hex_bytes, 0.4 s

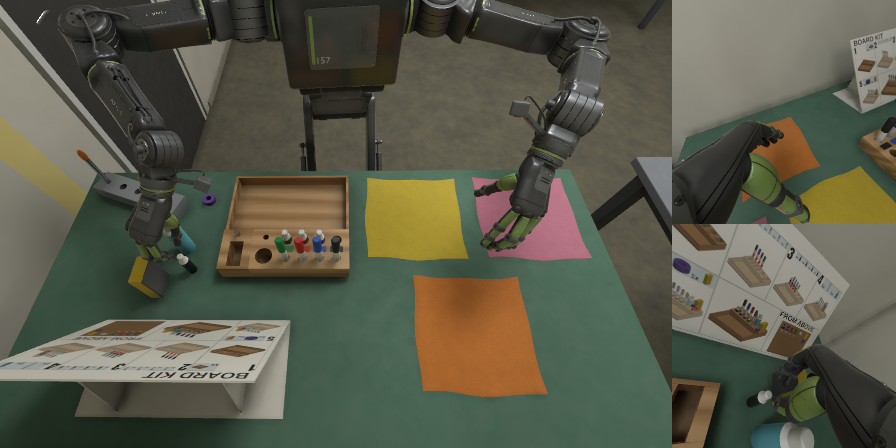R -373 637 326, -4 100 -3, -41 -4 -91, 18, tips 15 30 124, 24 63 125, 7 64 125, -10 40 66, -22 39 60. L 277 556 346, -46 89 3, 8 0 100, 96, tips 15 12 123, 21 -106 124, 4 -106 125, -13 -107 122, -28 -104 102. Base. Camera 760, -2 86 51, 100 2 0

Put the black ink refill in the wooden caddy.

8097F7839800800800CFE800800800800800800800800800800800800800800800800800800800800800000800800800800800800800800800800800800800800800800800800
